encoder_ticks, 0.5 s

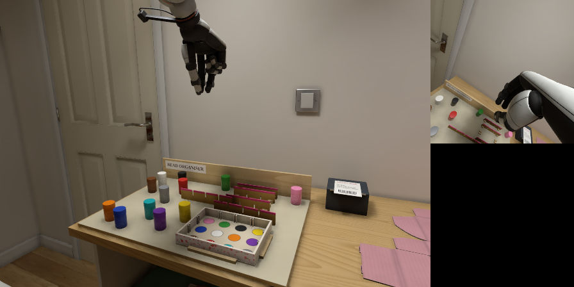R joints 11 8 79 -6 60 -31, 707 -76 403, 11 0 -99, 99 0 11, 15, tips 21 48 176, 34 85 178, 9 85 177, -14 57 94, -30 56 84. Torso joints 447. Base. Camera -26 -471 410, 88 42 -22, 43 -90 -2
2177,2137,2941,1979,2727,1699,15,21,48,176,34,85,178,9,85,177,-14,57,94,-30,56,84,447,0,0,2048

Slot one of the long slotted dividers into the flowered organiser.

2177,2138,2937,1977,2732,1699,16,21,47,177,34,85,178,9,85,178,-14,57,93,-30,56,84,433,0,0,2048
